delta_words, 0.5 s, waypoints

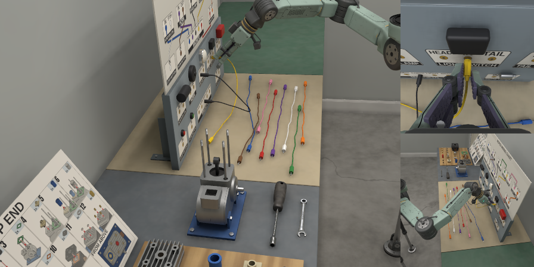R 26 637 1612, -67 73 15, 21 0 98, 12. Base. Camera 812, -4 52 86, 100 8 0

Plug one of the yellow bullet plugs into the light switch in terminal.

R left 10 down 1 away 2 tipleft 1 close 12 B500500500
